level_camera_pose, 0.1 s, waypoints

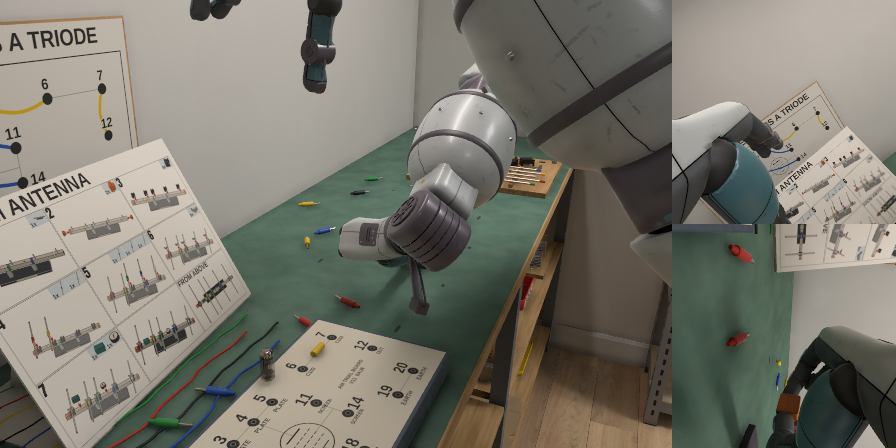R 82 422 939, 33 50 80, -92 -1 39, 7, tips 26 37 132, 27 75 135, 9 55 78. L -70 45 606, -34 91 25, 72 42 -54, 119, tips 21 14 152, 30 -130 154, 6 -130 154. Base. Camera 498, 0 37 93, 100 0 0
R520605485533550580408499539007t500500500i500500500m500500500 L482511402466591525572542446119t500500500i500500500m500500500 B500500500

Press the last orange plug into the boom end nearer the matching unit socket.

R520605486533550580408499539000t500515494i503485492 L482511402466591525573542446119
